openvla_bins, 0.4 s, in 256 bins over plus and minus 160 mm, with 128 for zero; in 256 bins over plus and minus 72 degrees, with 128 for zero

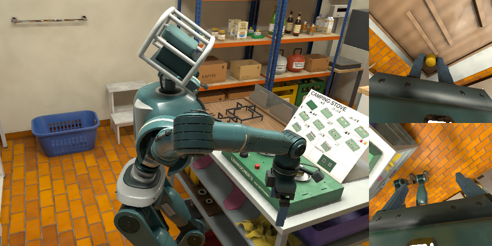R 264 240 937, -4 89 45, -11 45 -89, 110. L 42 -107 2024, -3 88 47, -41 42 -81, 31. Base. Camera 1662, 4 -89 -45

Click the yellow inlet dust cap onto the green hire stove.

128 128 128 128 128 128 255 128 127 128 128 128 128 0 128 128 128
